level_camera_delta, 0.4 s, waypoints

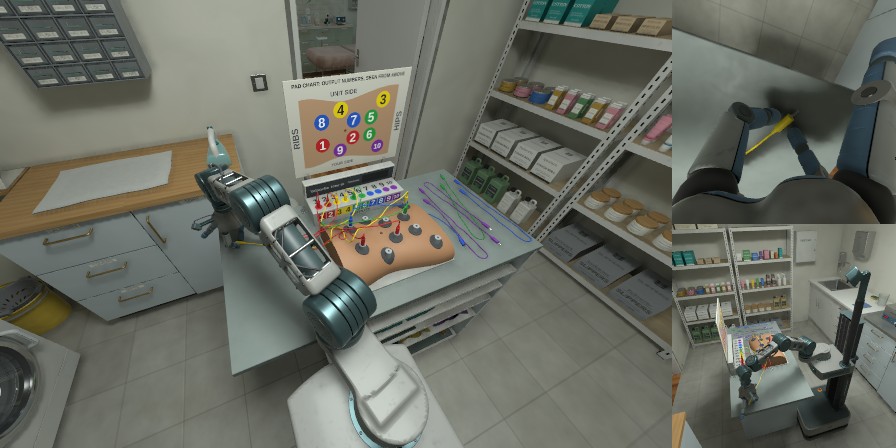R -353 670 580, 0 100 0, 9 0 100, 20, tips 0 -20 158, 124 0 138, 0 20 157, -124 0 138. Base. Camera 1569, 0 71 70, 100 0 0

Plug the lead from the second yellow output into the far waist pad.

R500504500500500500493t500505500i500500500m500495500r500500500 B500500500
